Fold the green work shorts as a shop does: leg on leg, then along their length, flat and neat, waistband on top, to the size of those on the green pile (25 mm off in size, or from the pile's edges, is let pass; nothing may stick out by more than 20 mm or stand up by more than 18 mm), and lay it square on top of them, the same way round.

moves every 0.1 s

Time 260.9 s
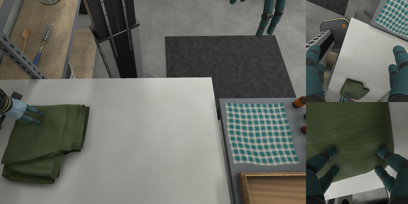C566 R378680321503599512407499536064t519459631i519540631m481540631r481459631e370549324 L569596360491600497536500407112t518566631i519433631m481434631r481566631e597538435

Rm500501500
hold
Ri500501500
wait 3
R500501501i500502500
R500503501
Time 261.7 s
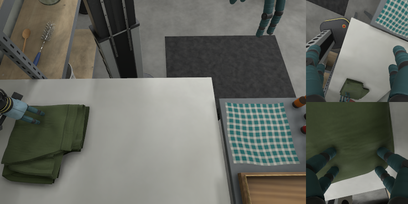C566 R378680321503599512407499536064t519459631i519540631m481540631r481459631e370550323 L569596361491600497536500407112t518566631i519433631m481434631r481566631e597538435

R500504501
Rm500501501
R499503502i500502501
R499504502
hold
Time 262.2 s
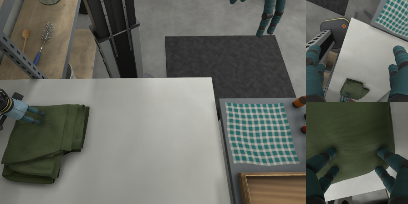C566 R378681321503599512407499536064t519459631i519539631m481541632r481459631e370551323 L570596361491599497536500407112t518566631i519433631m481434631r481566631e597538435

R500504501
R499504501i500503500
R499505502m500501499r500501500
Ri500504500
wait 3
R499505502i500504500
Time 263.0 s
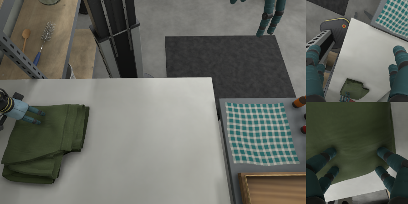C566 R378681321503599511407499536064t519460631i519540631m481541631r481460631e370551323 L570596361491599497536500407112t518566631i519433631m481434631r481566631e597538435

hold
Ri500505500m500500501
hold
Rt500500501r500500501
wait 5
Rr500500499
hold
Rm500499499
hold
hold
Rt500499500
Ri500505501
Rm500500501
hold
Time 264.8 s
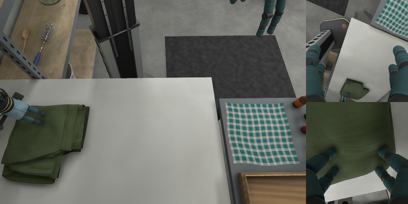C566 R378681321503599511407499536066t518459631i519541631m481541631r481459631e370551323 L570596361491599497536500407112t518566631i519433631m481434631r481566631e597538435

hold
Ri500504500
Rr500501501
R500502501
R500498501i500503500
R500492500t501500500
R501485500
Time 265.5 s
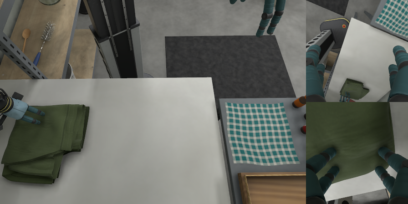C566 R378680321503599512407499536066t519459631i519542631m481541631r481460632e370550324 L570596361491600497536500407112t518566631i519433631m481434631r481566631e597538435

R501482500
R502481500i500499500r500500499
R502485501t499500500i500497500
hold
